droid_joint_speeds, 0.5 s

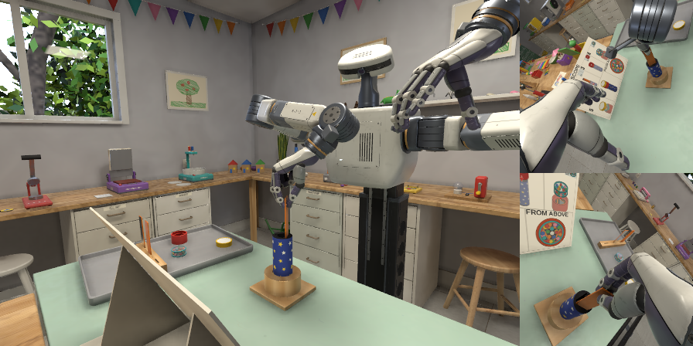R joints 104 -3 -102 82 78 -111 136, 539 32 230, 5 -7 -100, 54 -84 9, 0, tips 15 40 123, 24 52 125, 6 51 125, -10 43 56, -22 42 51. L joints 89 66 -50 98 105 -92 -12, 498 322 403, 0 0 -100, -66 75 0, 96, tips 15 12 123, 21 -106 124, 4 -106 125, -13 -107 122, -28 -104 102. Torso joints 666. Base. Camera 1016 450 389, -68 -72 -14, -73 69 -2

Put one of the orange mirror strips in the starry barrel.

[-0.30, 0.00, 0.01, -0.02, -0.27, 0.00, 0.05, 1.00, 0.000, 0.000, 0.000, 0.000, 0.000, 0.000, 0.000, 0.000, 0.000, 0.000, 0.000, 0.000, 0.000, 0.000, 0.000, 0.00, 0.00, 0.00, 0.00, 0.00, 0.00, 0.00, 0.00, 0.000, 0.000, 0.000, 0.000, 0.000, 0.000, 0.000, 0.000, 0.000, 0.000, 0.000, 0.000, 0.000, 0.000, 0.000, 0.000, 0.000, 0.000, 0.000]
